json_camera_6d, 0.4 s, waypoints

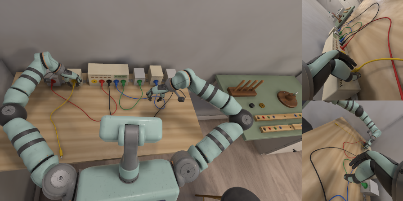R 17 -5 854, -19 55 81, -98 -18 -11, 26, tips 13 20 104, 18 59 105, 4 59 105. L -432 -88 950, -19 55 81, -95 11 -30, 20, tips 13 -23 105, 17 -55 105, 3 -55 105. Base. Camera 1653, 19 -55 -81
{"right": {"position": [0.017, -0.005, 0.854], "rotation": [-0.082, 0.817, -0.570, -0.978, -0.176, -0.112], "gripper": 0.026, "thumb": [0.013, 0.020, 0.104], "index": [0.018, 0.059, 0.105], "middle": [0.004, 0.059, 0.105]}, "left": {"position": [-0.432, -0.088, 0.950], "rotation": [0.254, 0.830, -0.497, -0.948, 0.110, -0.300], "gripper": 0.020, "thumb": [0.013, -0.023, 0.105], "index": [0.017, -0.055, 0.105], "middle": [0.003, -0.055, 0.105]}, "base": [0.000, 0.000, 0.000]}

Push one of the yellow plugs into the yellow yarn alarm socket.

{"right": {"position": [0.017, -0.005, 0.855], "rotation": [-0.083, 0.817, -0.571, -0.978, -0.177, -0.112], "gripper": 0.027, "thumb": [0.013, 0.019, 0.104], "index": [0.018, 0.059, 0.105], "middle": [0.004, 0.059, 0.105]}, "left": {"position": [-0.432, -0.084, 0.948], "rotation": [0.383, 0.803, -0.457, -0.906, 0.229, -0.356], "gripper": 0.020, "thumb": [0.013, -0.022, 0.105], "index": [0.017, -0.055, 0.105], "middle": [0.003, -0.056, 0.106]}, "base": [0.000, 0.000, 0.000]}
